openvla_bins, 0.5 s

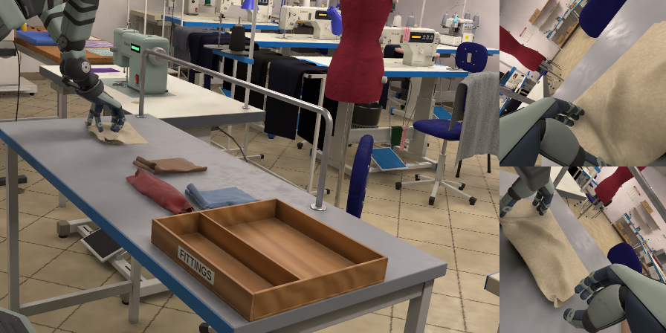R -408 -111 1845, -9 95 30, 79 -11 60, 25, tips 12 21 105, 18 58 106, 3 58 105, -11 58 102. L -465 -137 2042, -8 95 30, -81 11 -58, 80, tips 13 7 104, 18 -84 105, 3 -88 106, -11 -84 102. Base. Camera 1354, 9 -95 -30

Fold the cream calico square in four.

128 128 128 128 128 128 78 128 128 128 128 128 128 128 128 128 128 128 128 127 113 121 125 137 134 186 128 117 130 128 134 129 128 132 128 128 132 128 128 128 128
